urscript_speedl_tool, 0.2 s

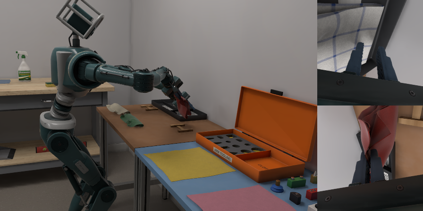R 133 349 1729, 53 69 50, -65 71 -29, 4. L 227 483 1982, 73 69 2, 66 -71 23, 24. Base. Camera 526, 1 23 97, 100 -3 0

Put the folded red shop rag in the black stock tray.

speedl(in_tool([0.000, 0.000, 0.000, 0.00, 0.00, 0.00]), a=5) # right
rq_move(249) # right
speedl(in_tool([0.001, 0.037, 0.003, -0.16, 0.01, 0.05]), a=5) # left
rq_move(200) # left
set_base([0.000, 0.000, 0.00])
